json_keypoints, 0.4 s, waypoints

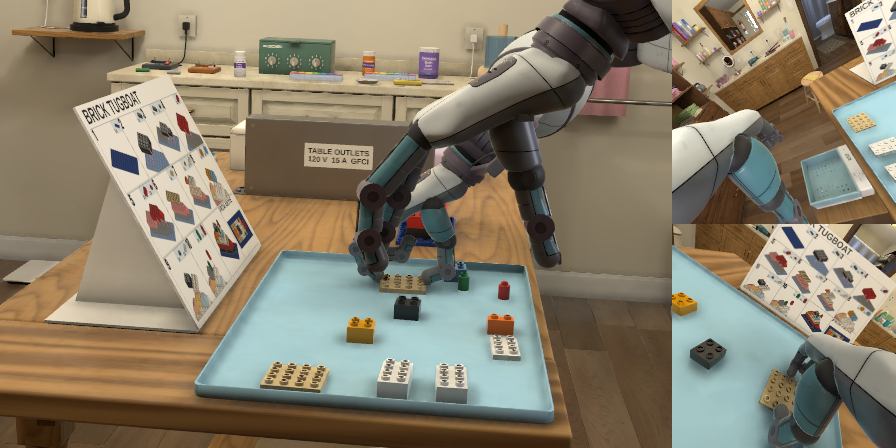R 742 -42 12, 1 0 -100, 99 16 1, 30, tips 24 23 135, 24 94 137, 9 54 92. L 582 543 215, 0 0 -100, -94 -33 0, 119, tips 22 14 152, 30 -130 154, 6 -130 154. Base. Camera 458 1436 438, 24 -94 -23, -97 -26 4
{"right": {"points": [740.9, -41.3, 131.6, 716.7, -45.8, 11.4, 766.5, -37.9, 11.7], "thumb": [24.2, 23.3, 135.1], "index": [24.1, 94.2, 137.2], "middle": [8.7, 54.0, 91.7]}, "left": {"points": [581.9, 542.9, 335.3, 516.0, 519.7, 215.5, 647.2, 565.5, 215.1], "thumb": [21.5, 13.6, 151.9], "index": [29.9, -129.6, 153.6], "middle": [5.8, -130.1, 154.5]}, "base": [0.0, 0.0, 0.000]}

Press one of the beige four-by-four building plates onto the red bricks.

{"right": {"points": [741.0, -44.3, 153.3, 719.5, -48.4, 33.3, 763.2, -41.4, 33.3], "thumb": [24.2, 26.9, 134.1], "index": [24.8, 89.0, 136.2], "middle": [8.7, 53.7, 85.8]}, "left": {"points": [582.1, 542.9, 335.2, 516.2, 519.7, 215.4, 647.4, 565.5, 215.0]}, "base": [0.0, 0.1, 0.000]}
